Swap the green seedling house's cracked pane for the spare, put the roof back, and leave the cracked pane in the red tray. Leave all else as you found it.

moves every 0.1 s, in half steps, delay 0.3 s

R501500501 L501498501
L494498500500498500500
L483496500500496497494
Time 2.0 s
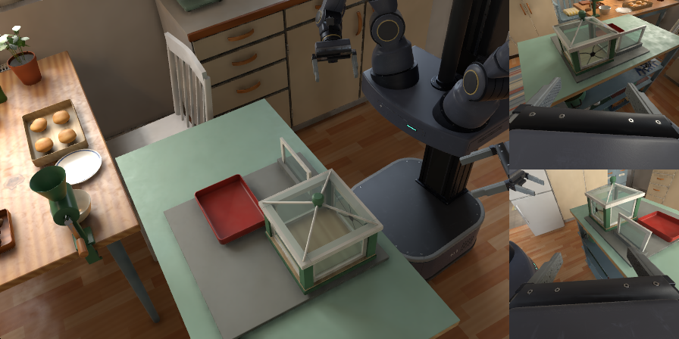C545 R537724565504537407400501497110e562631637 L604723453410543502507510599110e657634497

L460492500504490493500
L438488500506484489492
L419486498507480487500
L409484497507476484494
L401482497509474483500
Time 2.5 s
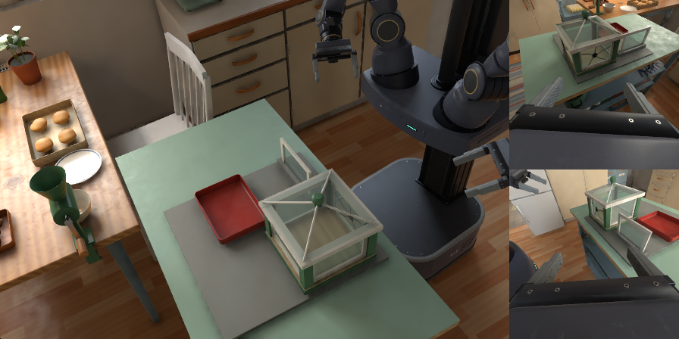C545 R537724565504537407400501497110e562631637 L598722452411546498502508600098e656633499

L400482498509474483494
L408484496507476484500
L424486497506478486500
L432486497506480489494
L441488497504484490500
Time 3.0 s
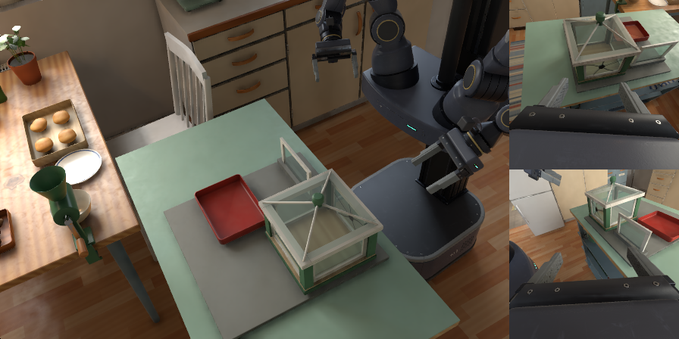C545 R537724565504537407400501497110e562631637 L574719451421559484482502598086e655630506

L446490497504486493500
L451490498504486493500
L455492500504486493500
L453492498504486493494
L458496497504488493500
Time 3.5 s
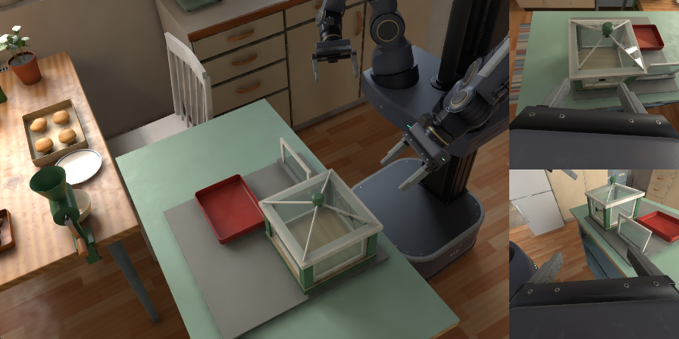C545 R537724565504537407400501497110e562631637 L557716451430567476467500595080e653632501

L458498497503488494500e448496501
R501498501 L458498497503488494500e438492514
L453496498503488492496e426490525
L436498496504488490500e401496534
L415502491504486490496e377504541
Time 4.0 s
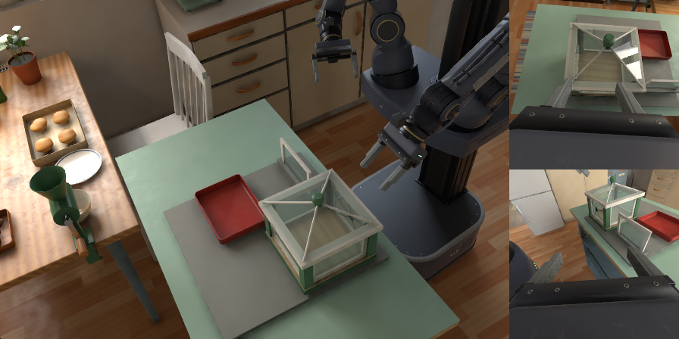C545 R537724565504537407400501497110e562631637 L545715450437572471457499590074e643632498

L407504491503484492500e368514544
L418504491503486492500e385522541
L441504494503490494500e414524532
L465502496501494499500e446518520
L484500499
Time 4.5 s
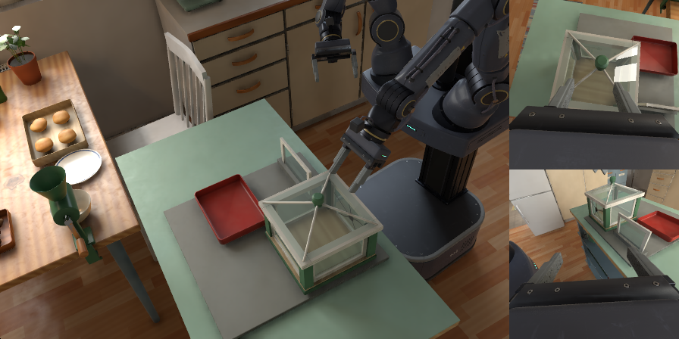C545 R536724565504537407400501497110e562631637 L526716448447578466446500584066e616632506

L497500500500500500500
hold
hold
hold
hold
hold
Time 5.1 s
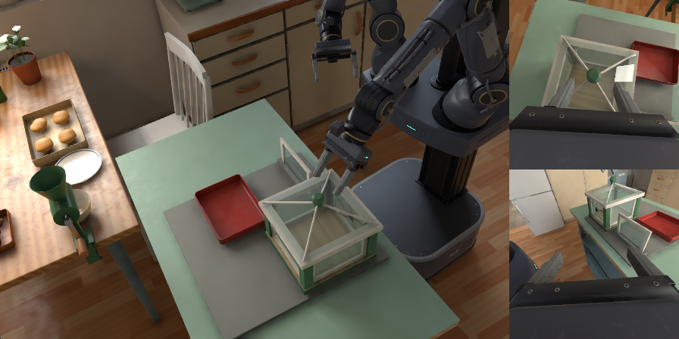C545 R537724565504537407400501497110e562631637 L518717447450580466443500582066e603636511

L503498500
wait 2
L499504499500500500497
L494512494500500500492
L486526489e469516500
L480534486500500500487e458524500
L479536484e456526496
L480536483e459528493
L484528487e469522494
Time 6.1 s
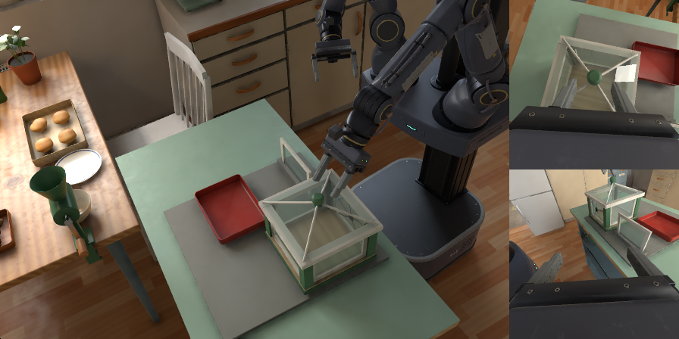C545 R537724565504537407400501497110e562631637 L517719446450580466443500582058e600637511

L489518491e479516496
hold
hold
L501498501
L501500501500500500460
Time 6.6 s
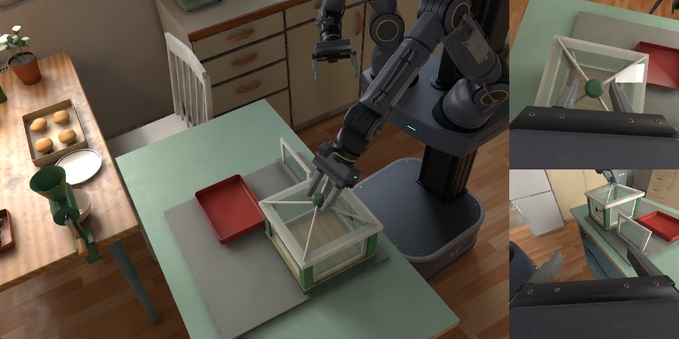C545 R537724565504537407400501497110e562631637 L512728442451580466443500582052e591643510

L501500501500500500460
L503498500500500500460
L503498500500500500460
L503498500500500500470
hold
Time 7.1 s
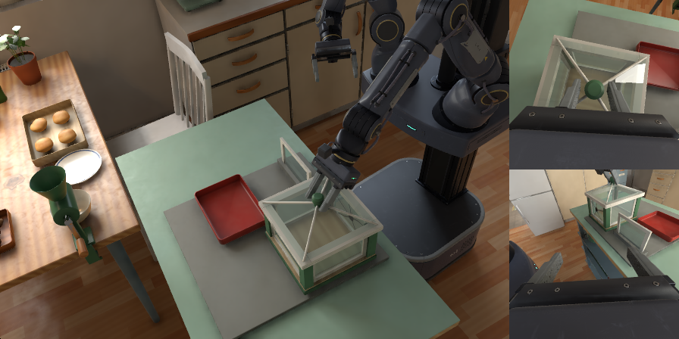C545 R537724565504537407400501497110e562631637 L511728442451580465443500582037e590644510

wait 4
R501500487501498501500 L503486500
R501500470504496501491 L501470499e499498518
R499500445508492503500 L503450492e501494518
R496502422513490504482 L510440479
R495502401517488506500 L521450448
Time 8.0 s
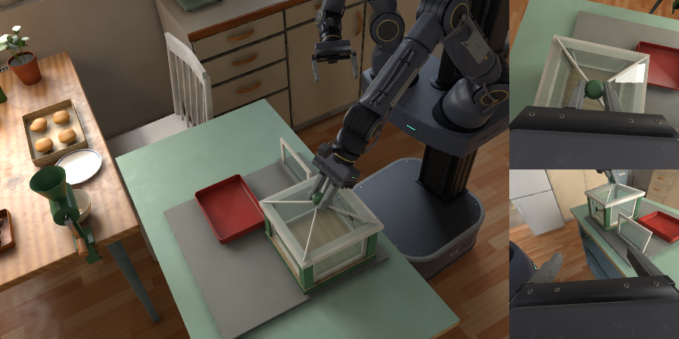C545 R536724563504537407400501496110e561631637 L512727442451580466443500582029e591643510

R496502394517486506484 L533476419
R497502390517486506500 L537492401
R497502390517486506491 L538496397
R495502390518486507500 L540496395
R493502391518486507492 L540496395
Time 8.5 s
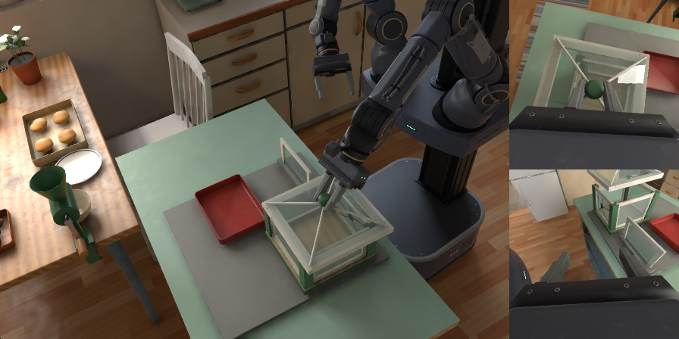C545 R535725540513549414401499485084e552634634 L516717429451580466443500582029e593643507

R495502393517486506500 L540496398499498501500
R495502393517486506492 L540496398
R495504393517486506500 L537496407
R495506393517486506494 L534496415
R497512395517488506500 L524496439
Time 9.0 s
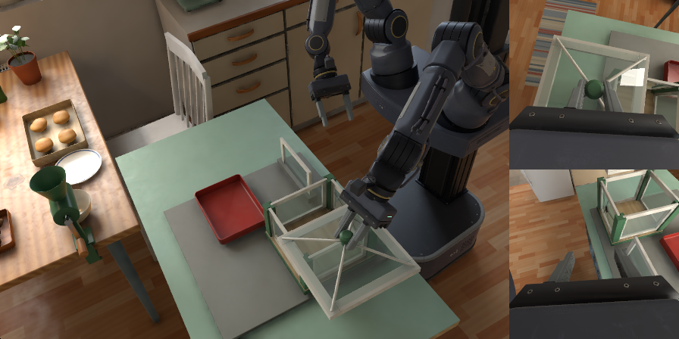C545 R533726512521563425404498471060e538637615 L526717402451580465443500582029e595651489

R499516394516488504496 L516496462
R500518395513490504500 L506494486
R500522398510492504497 L501496499
R502522402508492503500
R503522412508492503500
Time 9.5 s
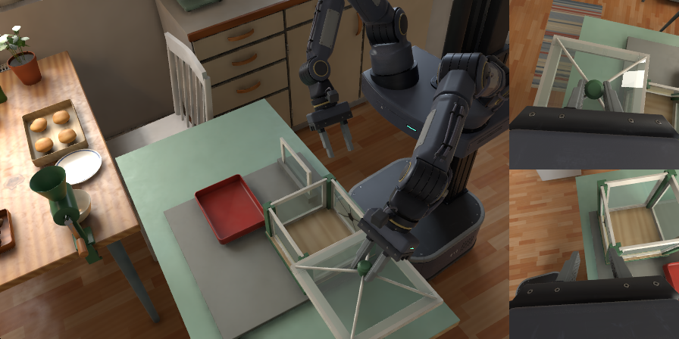C545 R532730483526575439409499459049e540643584 L532717384451580465443500582029e596662475

R502516436
R501510465501498501500
R500502486
hold
hold
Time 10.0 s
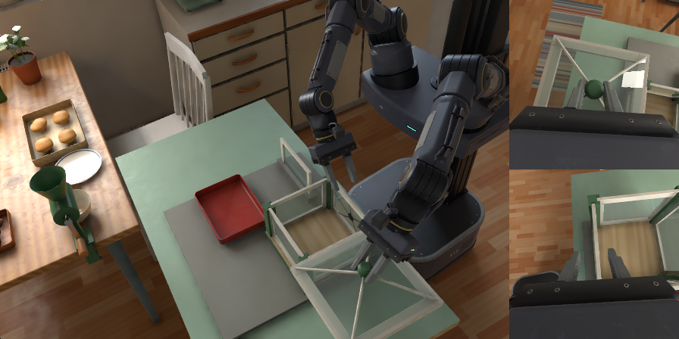C545 R533735461528580447411500454046e544657560 L532717384451580465443500582029e596662475

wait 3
R500496506 L500494506
hold
R500496506
hold
hold
